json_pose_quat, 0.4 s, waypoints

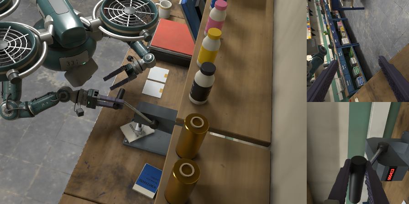R 368 97 312, 56 82 -11, -8 -8 -99, 26. L 130 160 167, -8 -92 -38, 3 37 -93, 80. Camera 1073 -298 1366, -49 39 -78, 51 85 11
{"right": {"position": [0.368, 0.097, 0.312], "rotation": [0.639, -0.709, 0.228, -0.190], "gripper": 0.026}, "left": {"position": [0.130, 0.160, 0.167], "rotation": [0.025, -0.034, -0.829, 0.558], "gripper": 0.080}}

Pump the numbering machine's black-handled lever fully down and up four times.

{"right": {"position": [0.354, 0.078, 0.262], "rotation": [0.712, -0.634, 0.192, -0.231], "gripper": 0.000}, "left": {"position": [0.130, 0.160, 0.166], "rotation": [0.024, -0.034, -0.828, 0.559]}}
